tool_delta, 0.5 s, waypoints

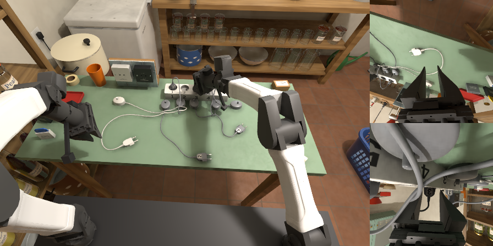R 61 620 632, -59 50 63, -73 0 -68, 41. L -306 558 329, 17 94 30, -93 25 -26, 29. Camera 1496, 0 82 57, 100 0 0

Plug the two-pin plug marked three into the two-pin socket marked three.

R492512424501502501500 L500500500500500500500
